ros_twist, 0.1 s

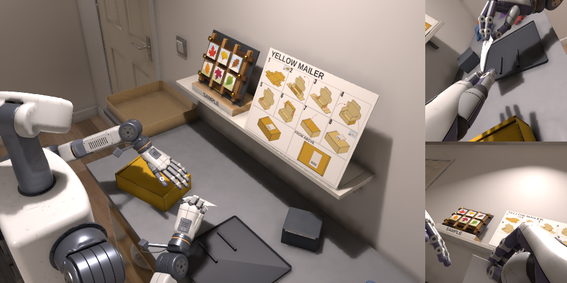R 467 7 995, 75 59 -31, 32 8 94, 0, tips 15 40 123, 20 51 125, 4 51 125, -12 51 121, -28 49 110. L 463 205 941, 3 -8 -100, -39 92 -9, 30, tips 55 -104 75, 27 -144 97, 4 -153 102, -18 -145 97, -40 -123 85. Base. Camera -44 -774 1899, 49 65 -58, 79 -61 -1

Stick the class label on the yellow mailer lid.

right_twist: {linear: {x: 0.000, y: 0.000, z: 0.000}, angular: {x: 0.00, y: 0.00, z: 0.00}}
right_gripper: {position: 0.000}
right_thumb: {thumb_x: 0.000, thumb_y: 0.000, thumb_z: 0.000}
right_index: {index_x: 0.000, index_y: 0.000, index_z: 0.000}
right_middle: {middle_x: 0.000, middle_y: 0.000, middle_z: 0.000}
right_ring: {ring_x: 0.000, ring_y: 0.000, ring_z: 0.000}
right_little: {little_x: 0.000, little_y: 0.000, little_z: 0.000}
left_twist: {linear: {x: 0.000, y: 0.000, z: 0.000}, angular: {x: 0.00, y: 0.00, z: 0.00}}
left_gripper: {position: 0.029}
left_thumb: {thumb_x: 0.000, thumb_y: 0.000, thumb_z: 0.000}
left_index: {index_x: 0.000, index_y: 0.000, index_z: 0.000}
left_middle: {middle_x: 0.000, middle_y: 0.000, middle_z: 0.000}
left_ring: {ring_x: 0.000, ring_y: 0.000, ring_z: 0.000}
left_little: {little_x: 0.000, little_y: 0.000, little_z: 0.000}
cmd_vel: {linear: {x: -0.002, y: 0.200}, angular: {z: 0.00}}
